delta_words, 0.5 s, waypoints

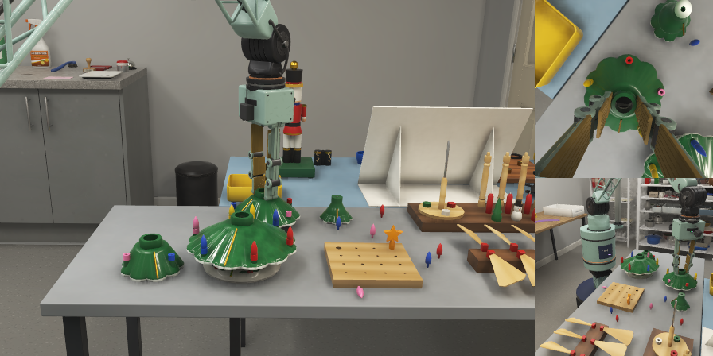R -2 416 1248, 0 100 0, 54 0 -84, 44. Base. Camera 513, 0 30 95, 100 -1 0

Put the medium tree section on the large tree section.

R left 11 up 95 near 59 ccw 11 close 10 B500500500
